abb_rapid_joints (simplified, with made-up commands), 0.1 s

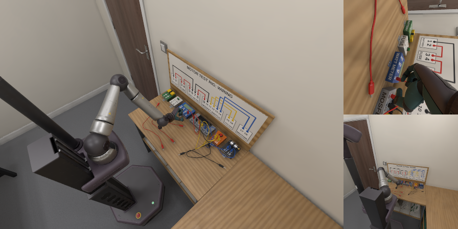R joints -39 75 -45 108 -15 -58 -17, 627 15 889, 68 -42 -60, 50 87 -5, 10, tips 18 29 106, 18 64 107, 7 43 74, -10 40 66, -21 39 60. Torso joints 778. Base. Camera 174 -523 1862, 33 50 -80, 78 -62 -7
MoveAbsJ [-38.8,75.0,-45.5,108.2,-14.9,-58.3,-16.6], v10, fine, tool0;
g_MoveTo 9.6;
Set_thumb [17.7,29.1,106.3];
Set_index [17.6,64.4,107.4];
Set_middle [6.6,43.2,73.8];
Set_ring [-9.7,40.3,65.5];
Set_little [-21.0,38.6,59.7];
Set_torso [778.2];
Set_base [0.0,0.0,0.0];

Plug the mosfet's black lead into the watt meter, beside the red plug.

MoveAbsJ [-30.1,67.5,-46.8,114.3,-40.0,-64.0,-5.2], v400, fine, tool0;
Set_index [17.5,64.1,107.4];
Set_middle [6.6,43.2,74.0];
Set_ring [-9.8,41.0,66.0];
Set_little [-20.7,38.6,59.7];
